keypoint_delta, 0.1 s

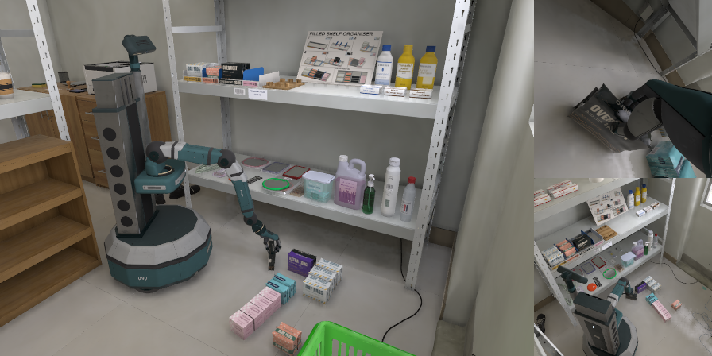R 13 1167 1661, 0 100 -7, 100 0 5, 18, tips 15 31 124, 21 64 125, 5 65 125. Base. Camera 1253, 0 40 92, 100 1 0

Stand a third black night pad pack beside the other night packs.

R500500500515499501485499499t500506498i500496499m500499500 B500500500
